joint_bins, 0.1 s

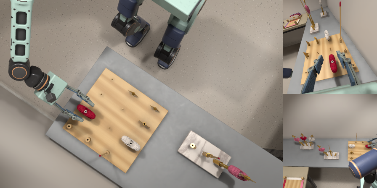R joints 48 73 48 84 1 54 68, 562 37 888, 0 77 -64, 100 0 0, 57. Torso joints 410. Base. Camera 516 261 2158, -10 -6 -99, -57 82 0

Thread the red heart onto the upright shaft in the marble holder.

129 129 128 126 127 130 127 104 128 128 128 128
